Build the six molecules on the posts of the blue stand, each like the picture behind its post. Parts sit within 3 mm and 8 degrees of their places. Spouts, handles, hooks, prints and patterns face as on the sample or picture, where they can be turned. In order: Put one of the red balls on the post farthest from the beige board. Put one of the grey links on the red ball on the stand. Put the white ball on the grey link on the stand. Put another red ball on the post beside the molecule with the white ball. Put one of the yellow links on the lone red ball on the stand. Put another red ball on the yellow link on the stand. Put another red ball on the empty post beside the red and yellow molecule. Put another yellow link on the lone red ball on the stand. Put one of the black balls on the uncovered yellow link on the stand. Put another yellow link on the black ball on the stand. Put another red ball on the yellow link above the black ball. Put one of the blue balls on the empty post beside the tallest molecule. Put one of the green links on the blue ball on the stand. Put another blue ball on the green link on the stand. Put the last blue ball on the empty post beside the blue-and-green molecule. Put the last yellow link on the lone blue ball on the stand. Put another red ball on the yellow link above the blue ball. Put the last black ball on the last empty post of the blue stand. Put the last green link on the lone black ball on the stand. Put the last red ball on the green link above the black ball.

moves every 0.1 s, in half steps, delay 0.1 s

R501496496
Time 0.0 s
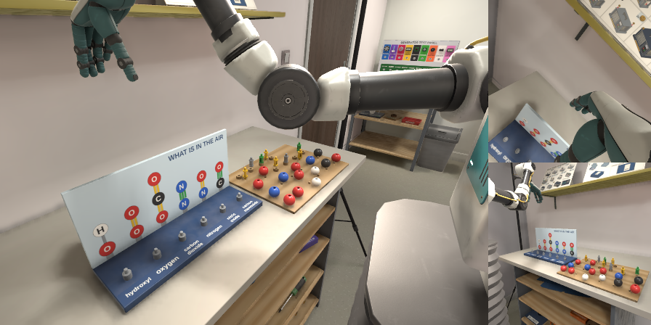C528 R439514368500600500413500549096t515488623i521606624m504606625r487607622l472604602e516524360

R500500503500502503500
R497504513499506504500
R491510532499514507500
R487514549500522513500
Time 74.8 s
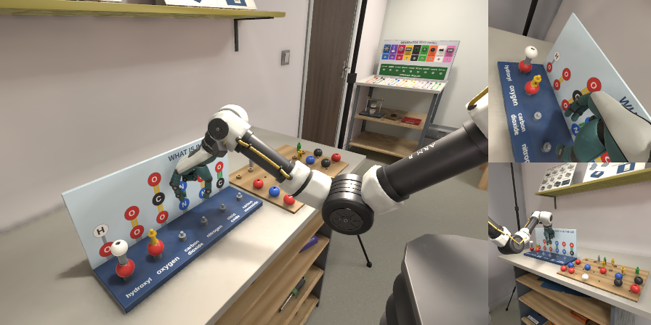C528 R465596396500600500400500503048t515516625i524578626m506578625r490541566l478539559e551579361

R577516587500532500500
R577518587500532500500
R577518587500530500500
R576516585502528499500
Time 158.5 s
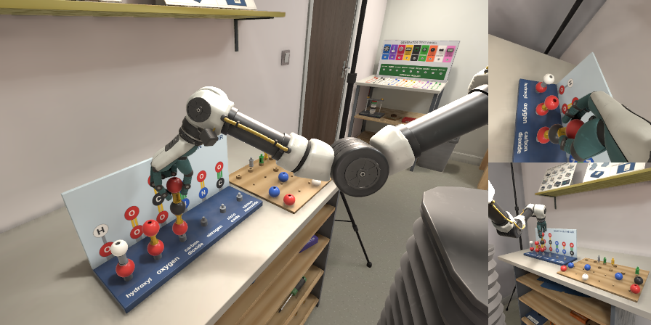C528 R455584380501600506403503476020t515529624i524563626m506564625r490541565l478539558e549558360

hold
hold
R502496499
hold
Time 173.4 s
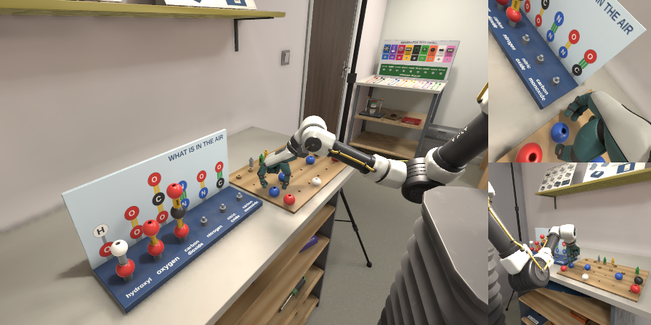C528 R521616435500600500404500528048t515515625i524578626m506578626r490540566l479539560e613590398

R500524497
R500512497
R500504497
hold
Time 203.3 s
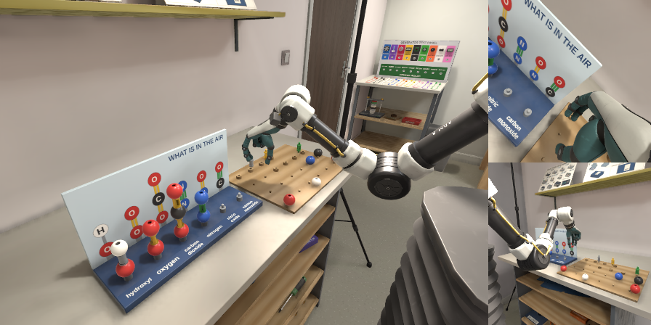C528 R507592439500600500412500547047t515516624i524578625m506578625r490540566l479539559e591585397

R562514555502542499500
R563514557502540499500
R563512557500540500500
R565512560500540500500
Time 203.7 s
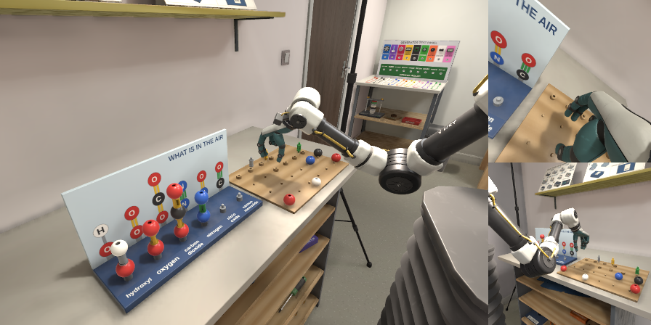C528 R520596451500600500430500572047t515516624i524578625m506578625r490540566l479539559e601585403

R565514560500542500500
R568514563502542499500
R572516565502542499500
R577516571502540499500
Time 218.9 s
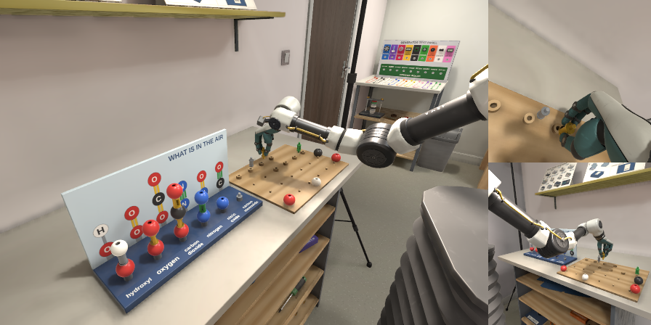C528 R514609485500600500439500579011t515533623i523559625m505559625r490540557l479540552e589573413

R465482386500458500500
R466484393499458498500r500501499l500501499
R463486396499458498500
R461486397498460501500
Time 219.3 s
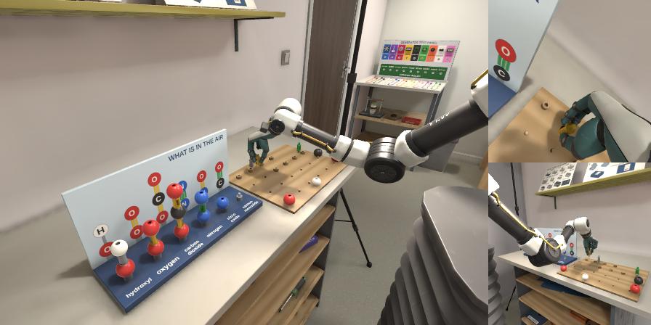C528 R508607464500600501420500561011t515533623i523559625m505559625r490541557l478541551e591580406

R458484400498460501500r499502499
R457484398498460501500
R450482396500458500500
R445484393500460500500
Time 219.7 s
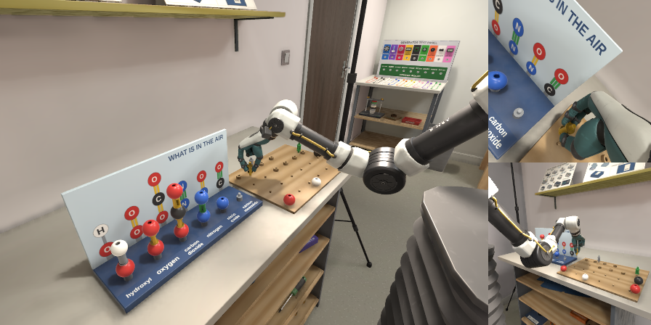C528 R500604444500600500407500537011t515533623i523559625m505559625r490543556l478542551e587583397

R442484395500464500500
R441486398499470498500
R444486411500478500500
R450490424498486501500
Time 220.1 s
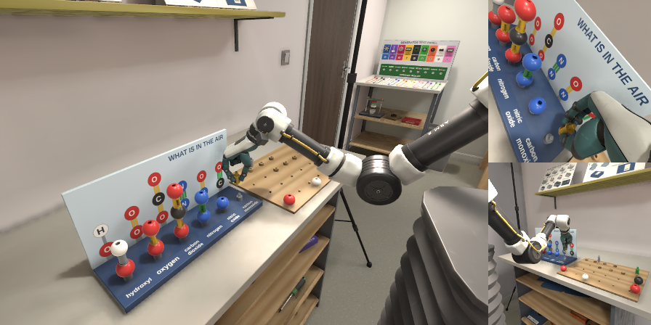C528 R488602424500600500401500513011t515533623i523559625m505559625r490543556l478542551e576582385

R461494444
R472498463
R484500477500500500500
hold
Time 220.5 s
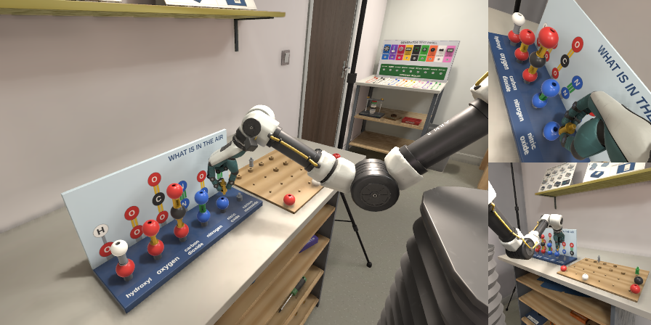C528 R480601413500600500400500507011t515533623i523559625m505559625r490543556l478542551e570579377

hold
R502496499
Rt501518494
hold
hold
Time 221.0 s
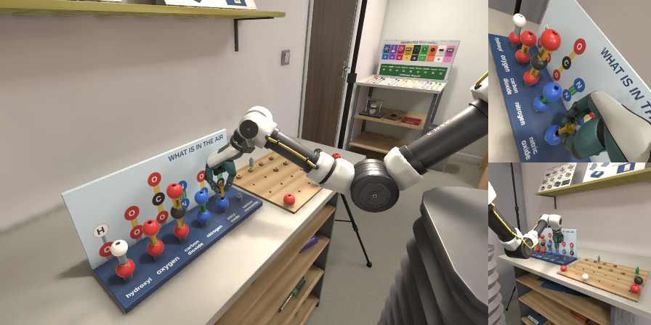C528 R479602412500600500400500507011t515533623i523559625m505559625r490543556l478542551e569579376

R502496499
R500498500
hold
hold
hold
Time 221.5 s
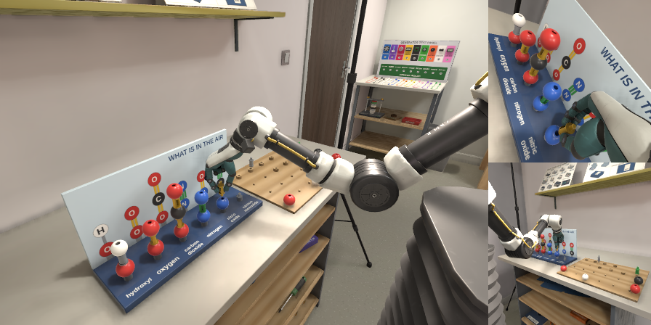C528 R479602412500600500400500507011t515533623i523559625m505559625r490543556l478542551e569579376

R502500496
R502506493
R502510493
R502510493
R502510496
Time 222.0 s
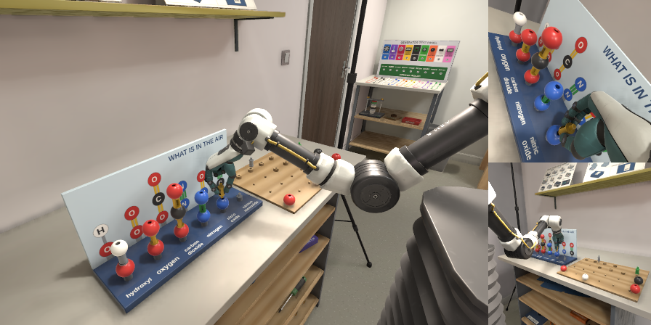C528 R479603411500600500400500507011t515533623i523559625m505559625r490543556l478542551e569579376

R502508499
R502506499
hold
hold
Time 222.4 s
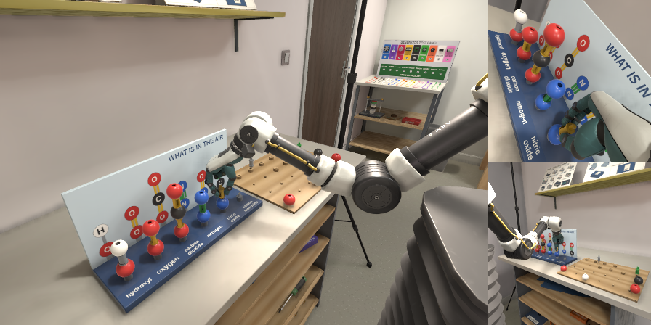C528 R479605411500600500400500507011t515533623i523559625m505559625r490543556l478542551e570580376

hold
R503508497
R503512497
R503518497
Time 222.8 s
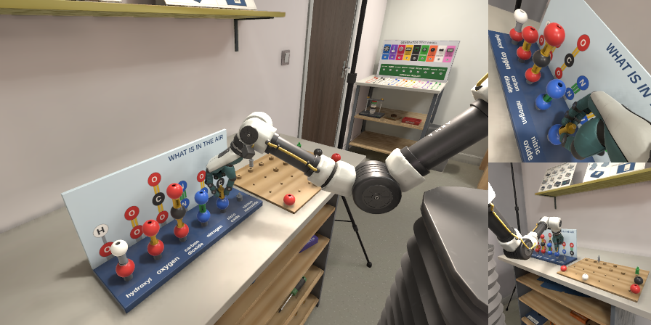C528 R479605411500600500400500507011t515533623i523559625m505558625r490543556l478542551e570580376

R503518497
R503518497
hold
R503504497t500518494m500493497
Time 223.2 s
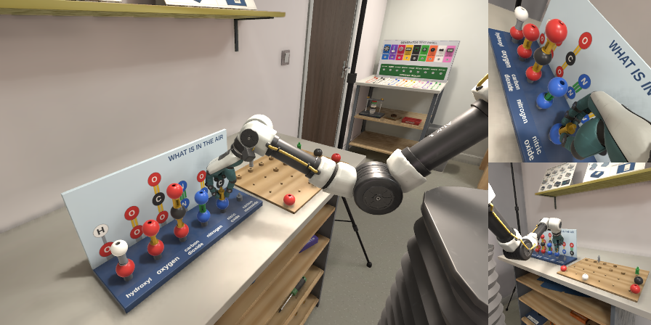C528 R479607411500600500400500507011t515533623i523559625m505558624r490543556l478542551e570580376

R503498497
hold
hold
hold
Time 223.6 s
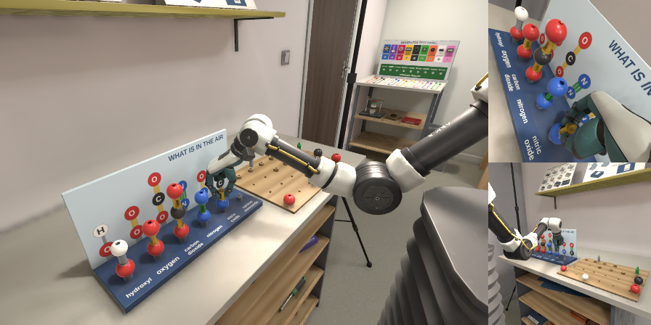C528 R479607411500600500400500507011t514533623i523558625m505559625r490543556l478542551e570580376

R503498497t501513496i499492497m500494498
R502496499t500505499i500497499m500498499
Rt500499500i500501500m500501500
R500492497t500497500i499504500m500503500
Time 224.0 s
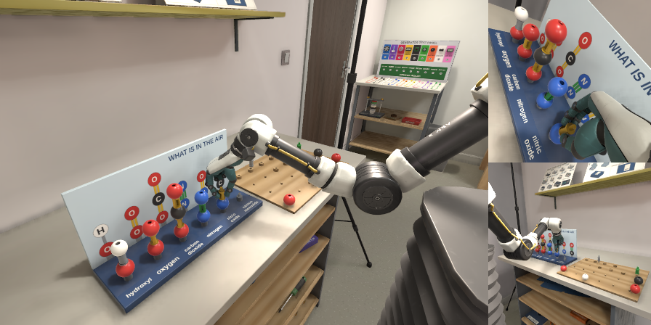C528 R479607411500600500400500507012t514532624i524559625m505559625r490543556l478542551e570580376

R502484496t500495500i500505500m500505500
R502472496t501483500i500518500m500516500r500498504l500498503
R502458499t501485500i500517500m500516500l501497505
R506450501t501490500i500512500m501512500r500498507l501498506
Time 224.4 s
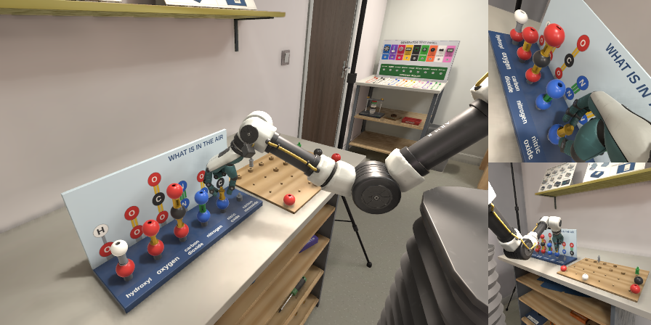C528 R479604411500600500400500507033t514522624i524570626m505570625r490542557l478541552e570580376

R520450509501502502500r500500504
R541458518500504500500r500500502l501500504
R570474528500510500500r500500502l500500502
R591490531500514500500r500500502l500500502
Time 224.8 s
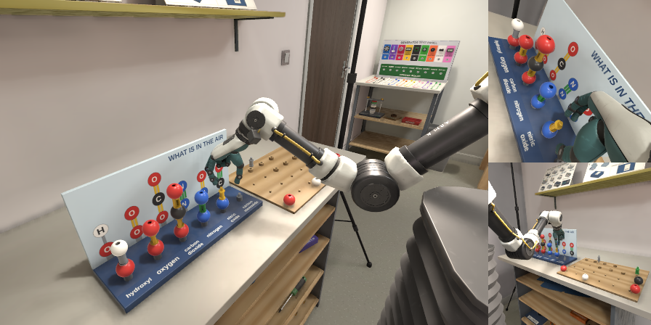C528 R484595414500600500400500509047t515516624i524578625m506578625r490541563l479539558e570580378

R605510530500520500500r500500502
R610522526500522500500r500500502
R609530521499524498500
R608534520500522497500r500499501
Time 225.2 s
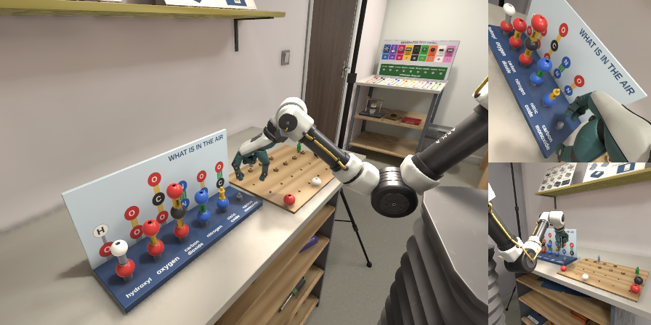C528 R501597419499600500402499520047t515516624i524578625m506578625r490541565l478539559e585588382

R601532518500520497500
R594530513500516500500
R580524509500510500500
R567520502500506500500
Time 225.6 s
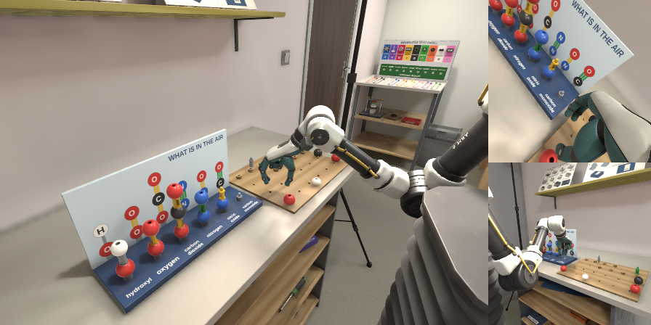C528 R523604423500600500406500534047t515516624i524578625m506578625r490540566l478539559e608594387

R546514499
R529510494
R515504496
R505500496
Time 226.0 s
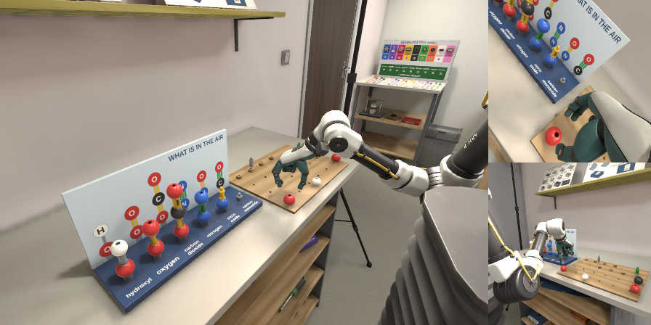C528 R532608423500600500407500536047t515516624i524578625m506578625r490540566l478539559e622593391

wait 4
R499498498
hold
hold
R496512498
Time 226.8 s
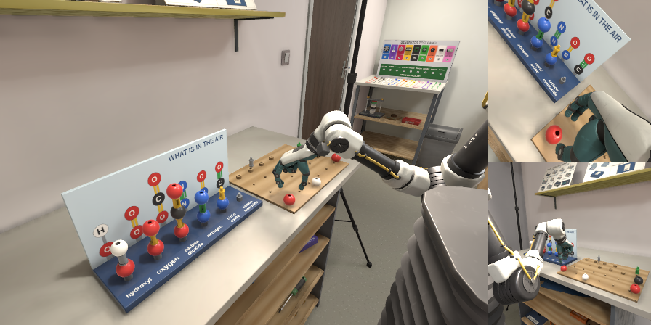C528 R532608423500600500407500536047t515516624i524578625m506578625r490540566l478539559e623593391

R496526498
R499540498
R499544498
R499540498
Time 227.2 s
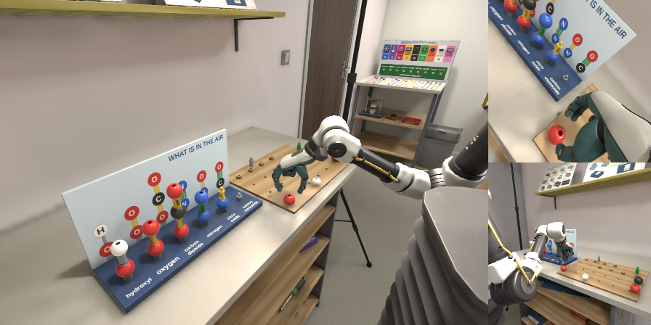C528 R531612423500600500407500536047t515516624i524578625m506578625r490540566l478539559e623594389

R499532498
R500524497
R500514497
R500506497
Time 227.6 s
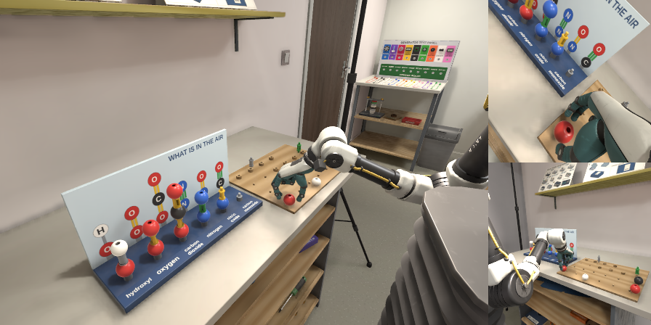C528 R531619424500600500407500536047t515516624i524578625m506578625r490540566l478539559e625595387

hold
hold
hold
Rt500511500i500488500m500488500
Rt500512500
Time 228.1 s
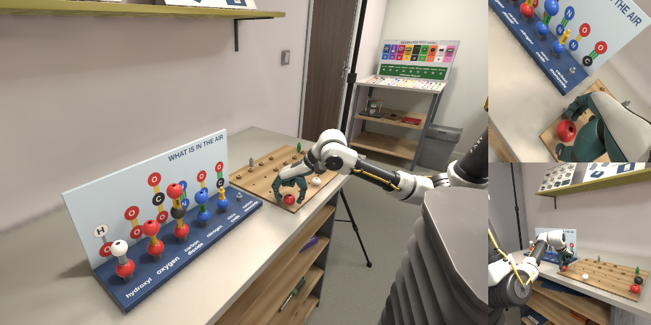C528 R532621423500600500407500536047t515516624i524578625m506578625r490540566l478539559e625595386

Rt500511500i500492500m500489500
Rt501507499i499498499m500499499
Rt502519495i499493498m499494497r500500497l501500498
Rt503529490i498487496m499488494
